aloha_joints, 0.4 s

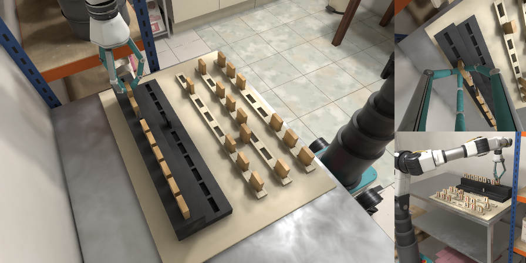R joints 107 39 -115 53 -72 80 70, 712 -326 974, 7 1 -100, -51 86 -3, 6, tips 0 -5 198, 15 9 199, -5 2 197. Torso joints 337. Base. Camera 749 209 1457, -23 -53 -81, -89 46 -5
[1.872, 0.684, -2.005, 0.923, -1.257, 1.403, 1.215, 0.03, 0.000, -0.005, 0.198, 0.015, 0.009, 0.199, -0.005, 0.002, 0.197, 0.337, 0.000, 0.000, 0.000]

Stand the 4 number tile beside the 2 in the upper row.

[1.865, 0.689, -2.001, 0.926, -1.252, 1.396, 1.206, 0.00, 0.000, 0.005, 0.195, -0.002, -0.004, 0.192, 0.006, -0.003, 0.193, 0.337, 0.000, 0.000, 0.000]
